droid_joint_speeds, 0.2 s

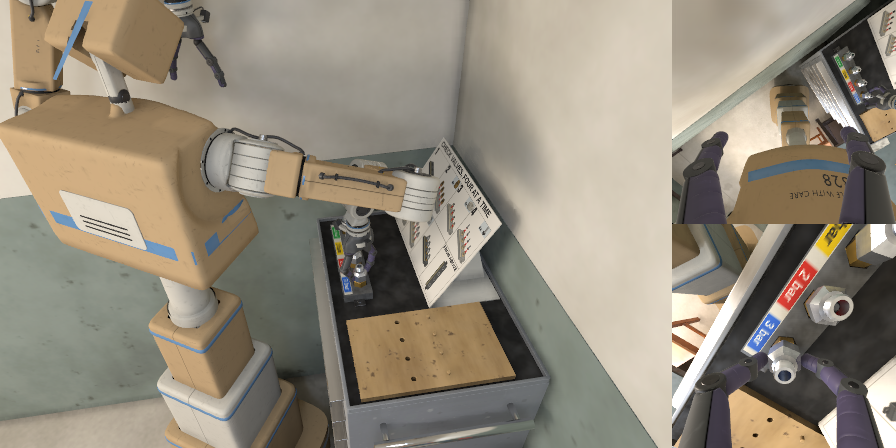R joints 56 65 -84 119 -74 -24 163, 251 -375 64, 0 0 -100, 91 -41 -1, 36, tips 0 -26 146, 0 27 146. L joints 166 -5 -126 86 -46 78 -82, 296 60 535, 0 0 -100, 0 -100 0, 126, tips 0 75 146, 0 -74 147. Torso joints 755. Base. Camera -552 -729 941, 69 36 -63, 42 -91 -6

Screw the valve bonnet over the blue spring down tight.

[0.00, 0.00, 0.00, 0.00, 0.00, 0.00, 0.00, 0.62, 0.000, -0.019, 0.000, 0.000, 0.017, 0.001, 0.00, 0.00, 0.00, 0.00, 0.00, 0.00, 0.00, 0.00, 0.000, 0.000, 0.000, 0.000, 0.000, 0.000, 0.000, 0.000, 0.000, 0.00]
